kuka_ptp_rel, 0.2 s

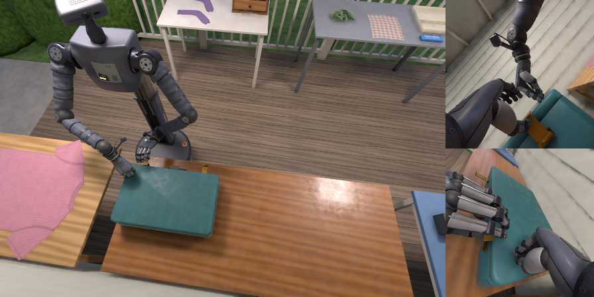R joints 41 13 -74 83 35 -45 11, 484 101 153, 5 7 -100, 54 84 9, 0, tips 14 44 122, 22 50 126, 3 49 124, -13 51 121, -28 53 109. L joints 29 38 -109 92 -83 -91 116, 410 146 167, 91 0 -42, -40 29 -87, 50, tips 15 -15 124, 21 -79 125, 4 -80 126, -13 -80 121, -27 -82 109. Torso joints 877. Base. Camera 908 694 1392, -46 -6 -88, -13 99 0

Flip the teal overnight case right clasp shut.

R: PTP_REL {A1 -0.01, A2 0.08, A3 0.01, A4 0.06, A5 0.04, A6 0.04, A7 -0.02}
L: PTP_REL {A1 0.16, A2 -0.10, A3 0.16, A4 -0.12, A5 0.16, A6 0.27, A7 0.01}
L: GRIP(47.0)
